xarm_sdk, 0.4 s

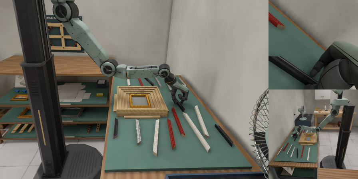R 791 -103 38, 3 0 -100, 100 7 3, 11, tips 19 35 149, 20 78 150, 8 52 90, -13 48 80. Base. Camera 374 -1217 614, 9 91 -40, 100 -8 4
arm.set_servo_cartesian([790.9, -103.0, 38.0, 178.1, -0.1, 93.9])
arm.set_gripper_position(84)
arm.move_thumb(19.4, 34.6, 149.0)
arm.move_index(20.4, 78.0, 150.2)
arm.move_middle(8.2, 52.2, 89.6)
arm.move_ring(-13.3, 48.3, 79.6)
base.move(0.0, 0.0, 0.0)

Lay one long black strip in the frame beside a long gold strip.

arm.set_servo_cartesian([790.9, -103.1, 38.1, 178.1, -0.1, 93.9])
arm.set_gripper_position(15)
arm.move_thumb(19.4, 40.6, 149.0)
arm.move_index(21.5, 71.4, 150.3)
arm.move_middle(8.1, 52.3, 89.8)
arm.move_ring(-13.3, 48.3, 79.7)
base.move(-0.1, 0.0, 0.0)
